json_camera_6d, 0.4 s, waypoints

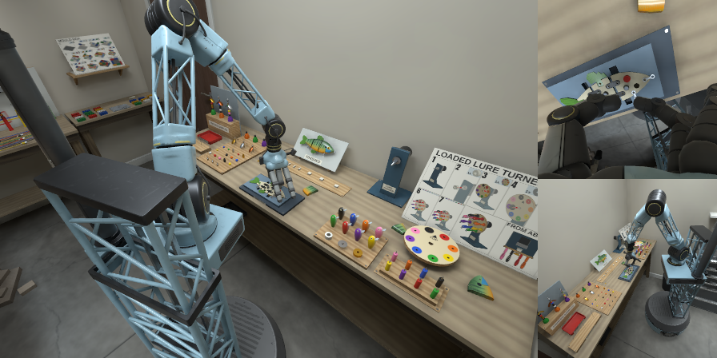R 28 21 1147, 4 81 58, 36 53 -77, 18, tips 0 -22 158, 30 125 157, 0 20 160, -30 125 157. Base. Camera 773, -4 -81 -59
{"arm": {"position": [0.028, 0.021, 1.147], "rotation": [0.934, -0.239, 0.267, 0.356, 0.533, -0.768], "gripper": 0.018, "thumb": [0.000, -0.022, 0.158], "index": [0.030, 0.125, 0.157], "middle": [0.000, 0.020, 0.160], "ring": [-0.030, 0.125, 0.157]}, "base": [0.000, 0.000, 0.000]}

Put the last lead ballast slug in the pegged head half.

{"arm": {"position": [0.024, -0.063, 1.087], "rotation": [0.934, -0.238, 0.267, 0.356, 0.533, -0.768], "gripper": 0.018, "thumb": [0.000, -0.021, 0.158], "index": [0.030, 0.126, 0.156], "middle": [0.000, 0.020, 0.160], "ring": [-0.030, 0.124, 0.157]}, "base": [0.000, 0.000, 0.000]}
